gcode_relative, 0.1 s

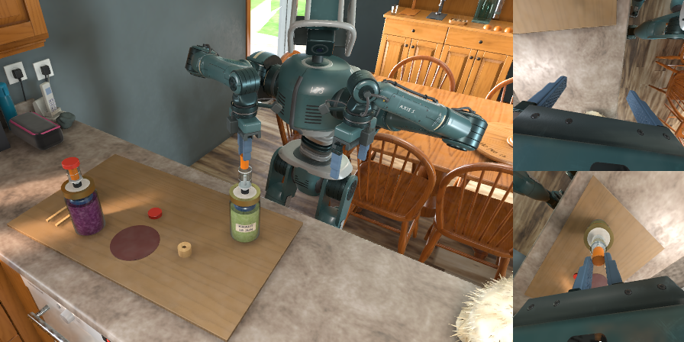R 453 40 316, 0 0 -100, 47 88 0, 22. L 355 303 343, 0 0 -100, -99 13 0, 110. Base. Camera 1150 619 901, -65 -50 -58, -62 78 2

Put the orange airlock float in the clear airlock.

T1 G91 G1 X0.2 Y0.2 Z-4.4 A0.0 B0.0 C0.0 S20.5
